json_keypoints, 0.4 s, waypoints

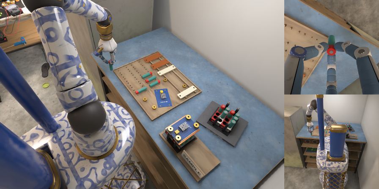R 334 364 944, -1 0 -100, 8 100 0, 14, tips 0 -16 146, 13 7 147, -13 8 146. Base. Camera 16 -317 1597, 38 48 -79, 79 -61 2
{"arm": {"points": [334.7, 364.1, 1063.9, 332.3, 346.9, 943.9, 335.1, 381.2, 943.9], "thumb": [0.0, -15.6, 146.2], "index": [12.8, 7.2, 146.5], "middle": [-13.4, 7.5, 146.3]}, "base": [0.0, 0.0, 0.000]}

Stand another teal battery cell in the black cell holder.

{"arm": {"points": [341.2, 347.5, 1135.2, 339.5, 336.5, 1015.3, 341.3, 356.7, 1015.1], "thumb": [0.0, -10.6, 144.2], "index": [6.8, 4.2, 143.5], "middle": [-8.4, 4.7, 143.8]}, "base": [0.0, -0.2, 0.000]}
